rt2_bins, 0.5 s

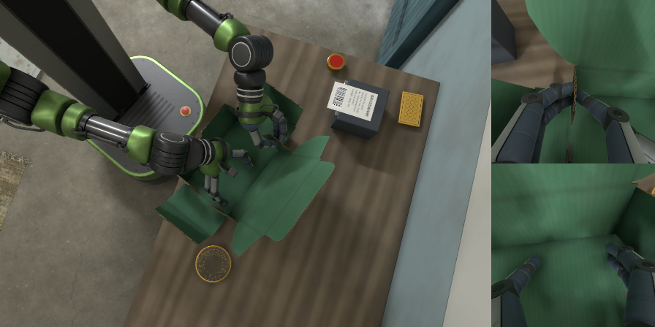R 594 -28 21, 54 -5 -84, -2 -100 5, 98, tips 0 -58 145, 12 56 147, -12 59 145. L 613 115 68, 63 -1 -78, 0 -100 1, 0, tips 0 9 144, 12 -6 145, -12 -6 146. Base. Camera 710 -117 929, -14 15 -98, 78 63 -1

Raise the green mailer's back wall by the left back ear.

0 127 128 131 128 128 128 58 128 128 128 128 128 128 128 128 128 115 128 115 130 121 129 255 128 128 128 128 127 129 128 129 128 128 128 128
